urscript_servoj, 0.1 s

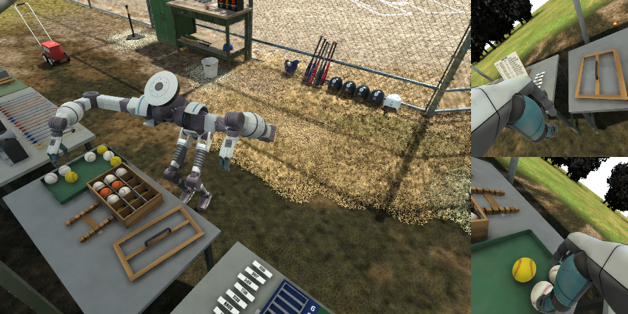R joints 106 90 -57 112 -97 66 -160, 668 -524 140, 1 1 -100, 100 8 1, 50, tips 21 10 153, 21 106 155, 9 54 92. L joints 150 95 -71 111 88 -96 22, 534 594 340, 0 1 -100, -99 -13 0, 15, tips 21 -40 154, 34 -75 155, 9 -75 155. Torso joints 258. Base. Camera 1503 1026 1355, -69 -27 -67, -35 94 -1
servoj([1.8573, 1.5674, -0.9961, 1.9583, -1.6980, 1.1450, -2.7928]) # right
rq_move(149) # right
set_thumb([0.021, 0.010, 0.153]) # right
set_index([0.021, 0.106, 0.155]) # right
set_middle([0.009, 0.054, 0.092]) # right
servoj([2.6199, 1.6526, -1.2351, 1.9410, 1.5401, -1.6794, 0.3884]) # left
rq_move(224) # left
set_thumb([0.021, -0.040, 0.154]) # left
set_index([0.034, -0.075, 0.155]) # left
set_middle([0.009, -0.075, 0.155]) # left
set_torso([0.258])
set_base([0.000, 0.000, 0.0000])

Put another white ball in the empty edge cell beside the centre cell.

servoj([1.8259, 1.5969, -1.0070, 1.9206, -1.6750, 1.0938, -2.8543]) # right
rq_move(148) # right
servoj([2.6194, 1.6519, -1.2356, 1.9403, 1.5391, -1.6795, 0.3879]) # left
